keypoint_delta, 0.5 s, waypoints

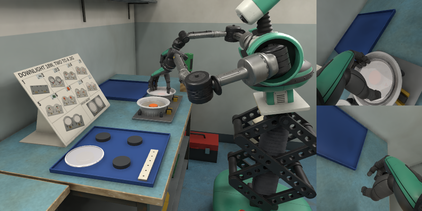R 54 328 1536, -1 100 1, -91 -1 41, 18, tips 15 23 124, 15 70 126, 6 44 75, -10 40 66, -21 39 59. L 18 380 1220, 1 100 -1, 73 -1 -68, 78, tips 15 1 124, 21 -92 125, 4 -93 125, -13 -93 122, -28 -96 107. Base. Camera 1229, 0 36 93, 100 0 0

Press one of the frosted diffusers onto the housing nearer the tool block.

R500500500496500502504500498t500500500i500500500m500500500r500500500l500500500 L500503500497500503503500496t500498500i500500500m500500500r500500500l500501501
